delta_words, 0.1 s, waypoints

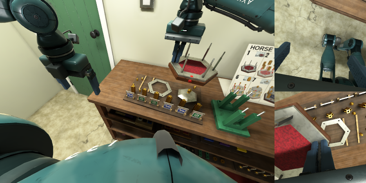R 155 204 370, 0 100 -1, -92 0 40, 5. L -195 247 246, 0 100 1, 98 0 -22, 110. Base. Head 13 47. Camera 480, 0 73 68, 100 0 0

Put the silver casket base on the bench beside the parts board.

R up 4 near 2 tipnear 1 tipright 1 close 5 L left 1 near 1 tipaway 0 B500517503
